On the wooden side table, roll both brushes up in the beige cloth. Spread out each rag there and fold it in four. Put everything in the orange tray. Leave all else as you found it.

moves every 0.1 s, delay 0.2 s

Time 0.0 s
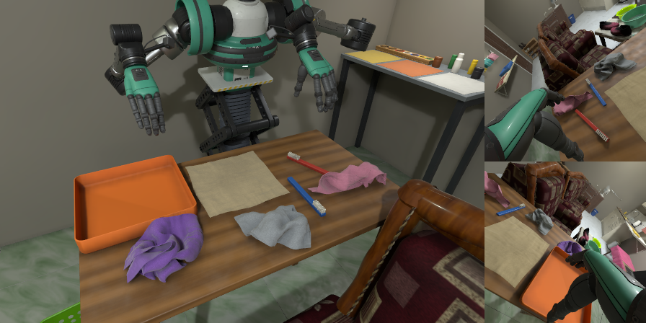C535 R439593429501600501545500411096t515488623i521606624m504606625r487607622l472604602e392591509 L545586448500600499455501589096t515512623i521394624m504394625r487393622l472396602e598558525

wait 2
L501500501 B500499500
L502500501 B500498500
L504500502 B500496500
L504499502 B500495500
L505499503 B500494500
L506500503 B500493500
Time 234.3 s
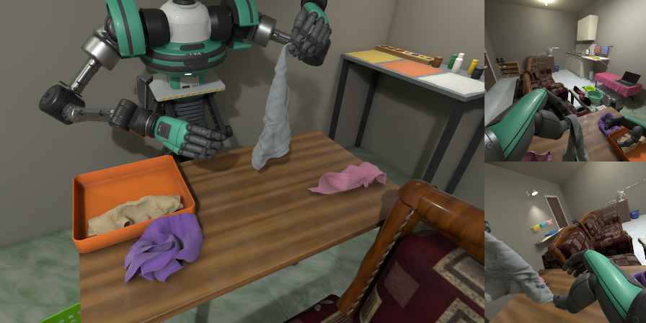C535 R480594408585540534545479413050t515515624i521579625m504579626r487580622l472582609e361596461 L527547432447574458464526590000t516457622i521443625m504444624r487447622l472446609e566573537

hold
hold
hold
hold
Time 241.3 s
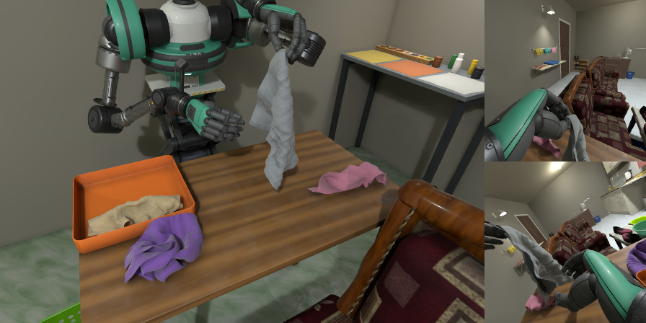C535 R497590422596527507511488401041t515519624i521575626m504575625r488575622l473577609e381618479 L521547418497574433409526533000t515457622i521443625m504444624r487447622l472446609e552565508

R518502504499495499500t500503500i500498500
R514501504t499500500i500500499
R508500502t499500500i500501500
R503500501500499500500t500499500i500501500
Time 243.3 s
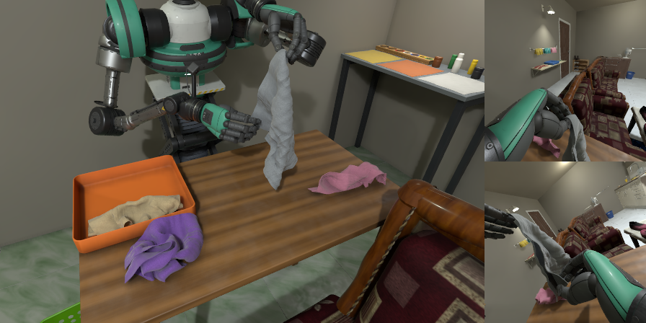C535 R505592424596525515519486403009t515534624i521558625m504560625r488559622l472561609e385617475 L521547418497574433409526533000t515457622i521443625m504444624r487447622l472446609e552565508

Rt500506498i500496499m500497499
Rt500501500i500499500m500499500
Ri500501500
Rt500501501i500498501m500496501r500495500l500495500
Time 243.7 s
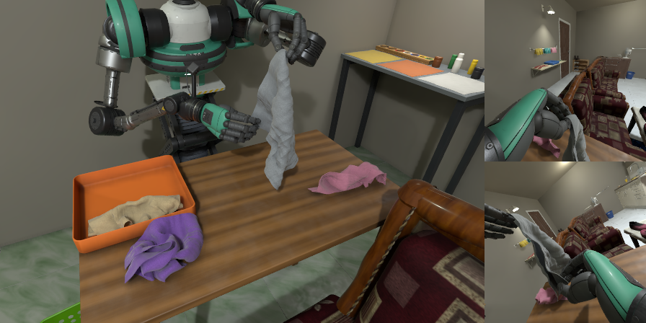C535 R505592424596525515519486403004t515538623i521556625m504558625r488558622l472561609e385617475 L521547418497574433409526533000t515457622i521443625m504444624r487447622l472446609e552565508

Ri500496500
Rt500504500i500495500m500495500r500494500l500495500
Rt500504501i500494500m500494500r500494500l500494500
Rt500504500m500494500r500494500
Rt500506500i500494499m500494500l501494500
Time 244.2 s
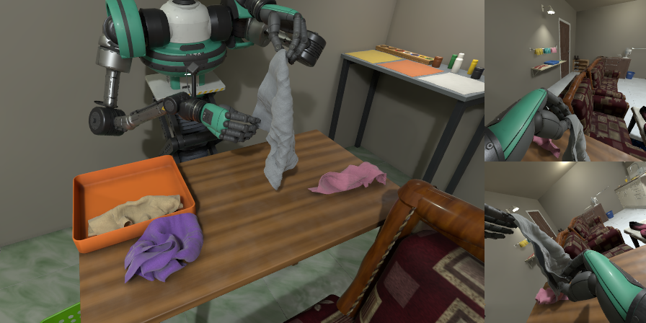C535 R505592424596525515519486403000t515539624i521554625m504554626r488553622l472556609e385617475 L521547418497574433409526533000t515457622i521443625m504444624r487447622l472446609e552565508

Rt500507499m500497499
Rt500510497i499494498m500496498
Rt501516495i499492497m501495497
Rt502519493i499490496m501494496
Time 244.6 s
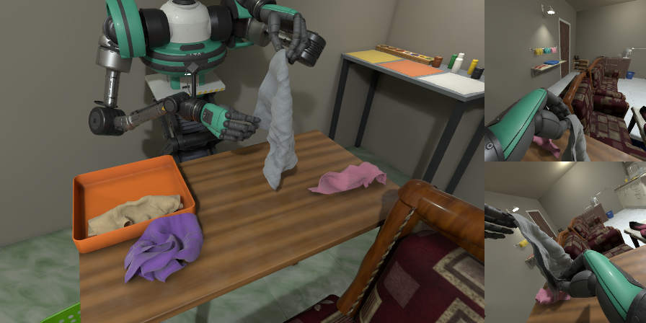C535 R505592424596525515519486403000t515539626i522551626m504550627r488548622l473549610e385617475 L521547418497574433409526533000t515457622i521443625m504444624r487447622l472446609e552565508

Rm501494497
hold
hold
Ri498492497
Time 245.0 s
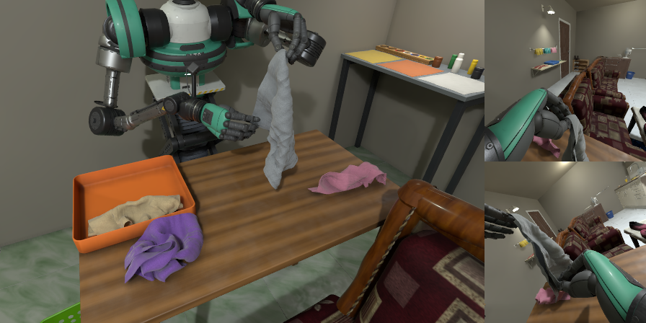C535 R505592424596525515519486403000t514539626i522549625m504550626r488547622l473549609e385617475 L521547418497574433409526533000t515457622i521443625m504444624r487447622l472446609e552565508

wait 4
R497496495499500502500 L503501500500503500500
R493493489498499504500 L506502500499506500500
R491489484497498506500 L509503500499508501500e512504516
R490488482496498507500 L510504499499509501500
R490486480495498508500 L511506498499511501500
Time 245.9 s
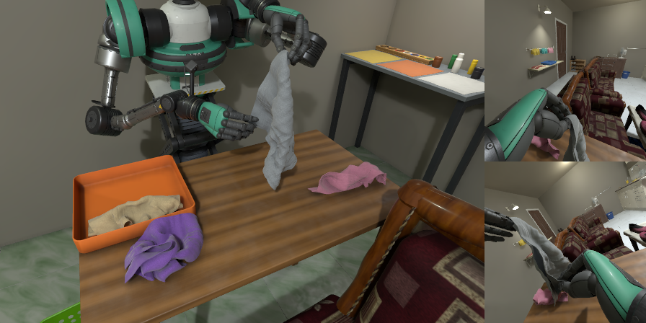C535 R503590421594530516521485403000t514539626i522550625m504550626r488547622l473549609e382614470 L523548418492573433412526539000t515457622i521443625m504444624r487447622l472446609e555567511

R490486479495497509500 L511507498499512501500
R490486478496497509500 L512507498498512501500
R490485479496498509500e491473475 L512507498498512500500
R492485480495498508500 L512508498499512500500
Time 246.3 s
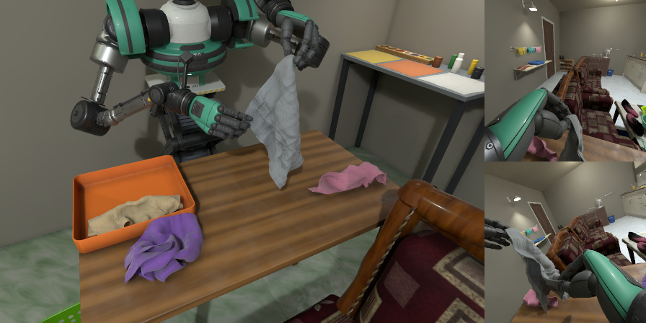C535 R499584412589542517527482405000t514539626i522550625m504550626r488547622l473549609e378605458 L527550417481572434419526552000t515457622i521443625m504444624r487447622l472446609e559570519

R494485481495498508500 L511508497500512500500
R495487482495497508500 L510511496500512501500
R497486482495497508500 L510512495500512501500
R498486482495498508500 L510514495500512500500
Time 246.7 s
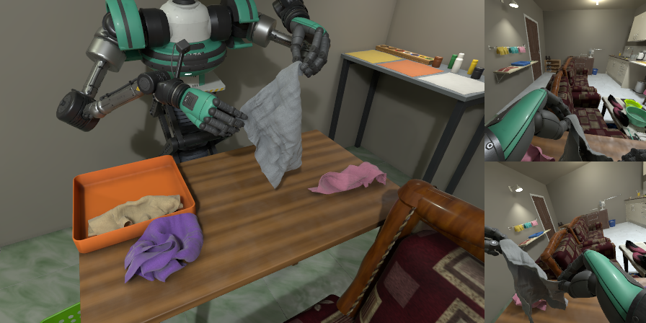C535 R496579404583553517532479408000t514539626i522550625m504550626r488547622l473549609e377596450 L531554416470572438429526565000t515457622i521443625m504444624r487447622l472446609e562572526

R498486482495498508500 L510515495500513500500
R499486482495498507500 L510516495500513500500
R499486482495498507500 L510516495499512500500
R500488483495498507500 L509516494499511500500
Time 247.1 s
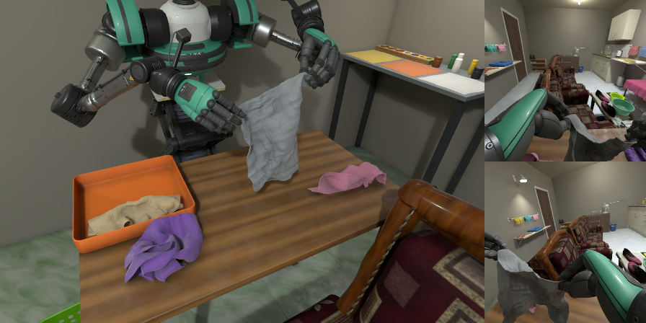C535 R495574397576563516538476411000t514539626i522550625m504550626r488547622l473549609e380589444 L535560414459572444441526577000t515457622i521443625m504444624r487447622l472446609e563574531

R501488485496498506500 L508516495500510501500
R501490488496499505500 L506514495500509501500
R501492491497499504500 L504511496500507500500
R500495495 L502506498500504500500
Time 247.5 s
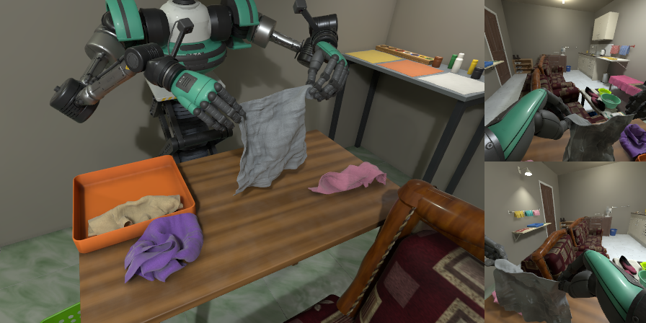C535 R495570391570570514542474413000t514539626i522550625m504550626r488547622l473549609e384584440 L538567412451572451453526584000t515457622i521443625m504444624r487447622l472446609e563576532

hold
hold
hold
hold
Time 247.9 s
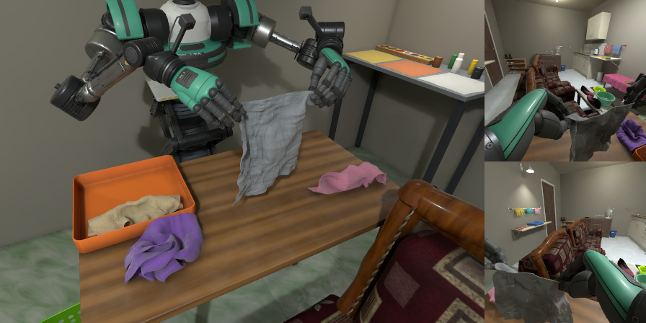C535 R495569389569572513544474414000t514539626i522550625m504550626r488547622l473549609e385582439 L538569411449572453456526586000t515457622i521443625m504444624r487447622l472446609e563577532

hold
hold
hold
hold
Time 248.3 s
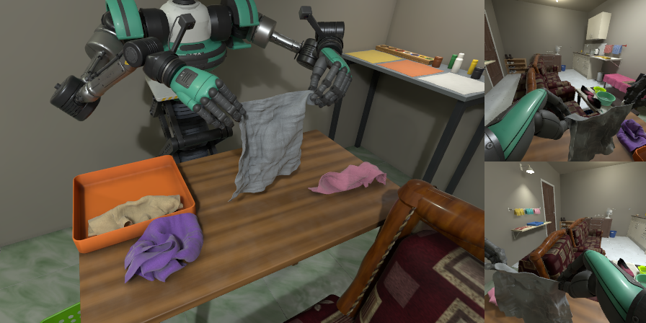C535 R495569389569571513543474414000t514539626i522550625m504550626r488547622l473549609e385582439 L538569411449572453456526586000t515457622i521443625m504444624r487447622l472446609e563577532

hold
hold
hold
hold
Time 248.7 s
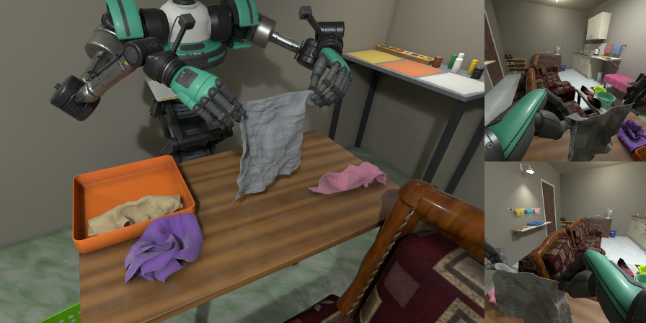C535 R495569389569571513543474414000t514539626i522550625m504550626r488547622l473549609e385582439 L538568411449572453456526586000t515457622i521443625m504444624r487447622l472446609e563577532

hold
hold
hold
hold
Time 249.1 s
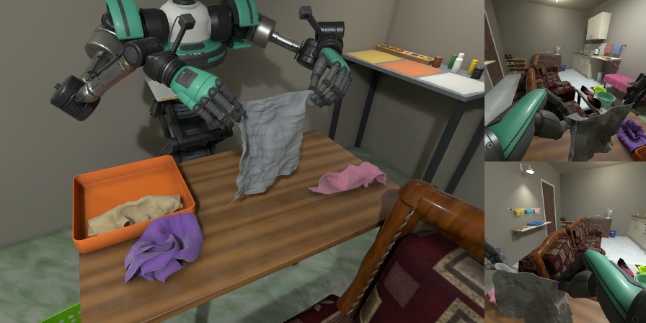C535 R495569389569571513543474414000t514539626i522550625m504550626r488547622l473549609e385582439 L538568411449572453456526586000t515457622i521443625m504444624r487447622l472446609e563577532

hold
hold
hold
R502504492499500501500 L502504493500500499500e500498496
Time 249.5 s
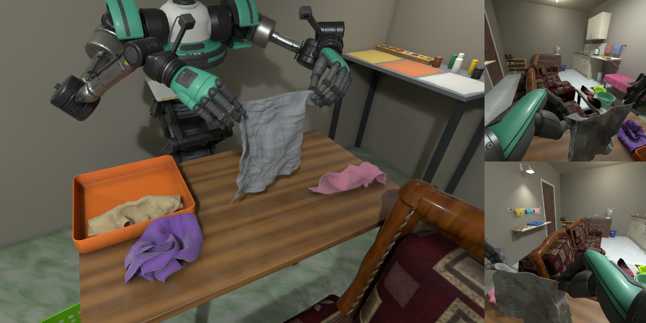C535 R495569389569571513543474414000t514539626i522550625m504550626r488547622l473549609e385582439 L538568411449572453456526586000t515457622i521443625m504444624r487447622l472446609e563577532

R503508484 L505508486
R504513479499500502500 L507512481500500498500
R503515479499501502500 L507514481
R503516483499501502500 L505515485501500498500
R502516489 L503515490
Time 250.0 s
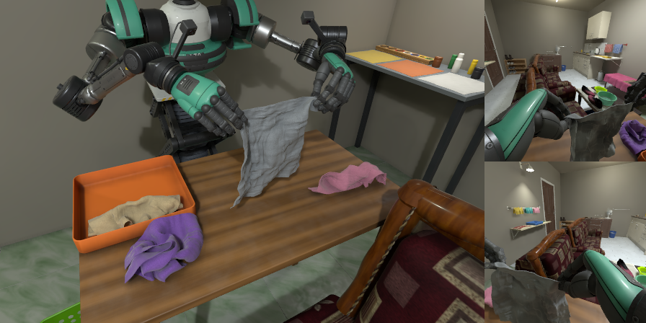C535 R496573383567573512544474414000t514539626i522550625m504550626r488547622l473549609e389582439 L541572405450573453456526586000t515457622i521443625m504444624r487447622l472446609e561577528

R500516497499500501500 L501515497
R498517502499501501500 L498518502500499499500
R496517507499501502500 L496518507
R495518510 L494518510501499499500
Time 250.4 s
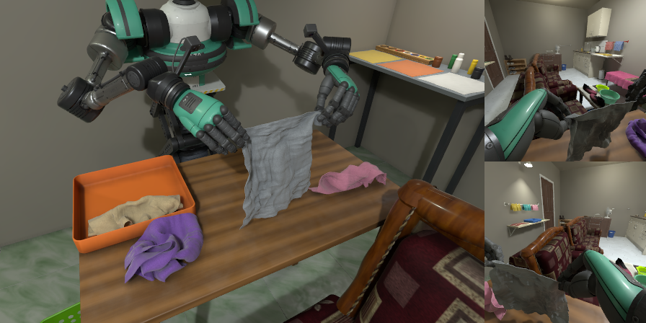C535 R497580379566574511544474414000t514539626i522550625m504550626r488547622l473549609e389584439 L542579402452574453457526586000t515457622i521443625m504444624r487447622l472446609e560579527

R493518513 L494518513501500499500
R493518514500500501500 L493518514501500499500
R493518514499500501500 L492518515500500499500
R493519515499500501500e485505508 L492518515500500499500
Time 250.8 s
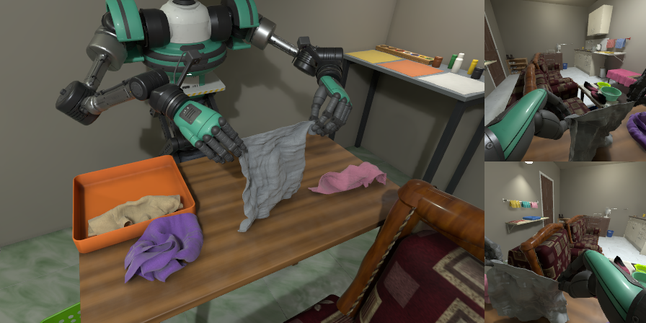C535 R495587383565575510544474414000t514539626i522550625m504550626r488547622l473549609e384588442 L540586406453575454457526586000t515457622i521443625m504444624r487447622l472446609e561582532

R493519514 L493519514501500498500
R493518514500500501500 L493518514
R493518514499500502500 L492518514501500498500
R493518515499501502500 L492518515
